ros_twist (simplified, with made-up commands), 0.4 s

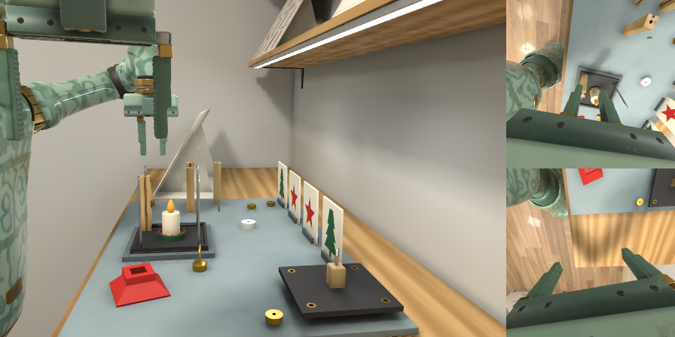R 362 -301 292, -1 1 -100, 98 18 -1, 110. L 371 216 199, 0 -1 -100, 100 0 0, 30. Base. Camera 447 -678 322, 16 97 -18, 99 -16 2

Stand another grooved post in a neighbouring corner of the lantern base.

right_twist: {linear: {x: 0.000, y: 0.000, z: 0.000}, angular: {x: 0.00, y: 0.00, z: 0.00}}
right_gripper: {position: 0.110}
left_twist: {linear: {x: 0.105, y: 0.180, z: -0.017}, angular: {x: 0.01, y: 0.00, z: -0.02}}
left_gripper: {position: 0.043}
cmd_vel: {linear: {x: 0.000, y: 0.000}, angular: {z: 0.000}}
